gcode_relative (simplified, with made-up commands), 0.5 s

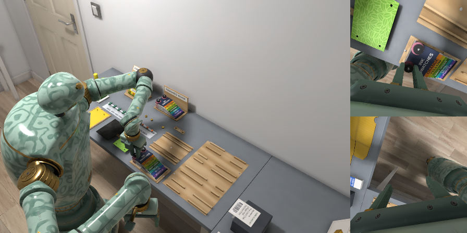R 453 -304 159, 0 -1 -100, -100 -1 0, 88. L 366 86 62, 0 0 -100, 89 -46 0, 22. Base. Camera 580 -791 1096, -2 74 -67, 100 3 0

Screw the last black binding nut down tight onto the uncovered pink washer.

T2 G91 G1 X0.0 Y0.0 Z0.0 A0.5 B0.1 C-55.5 S13.5
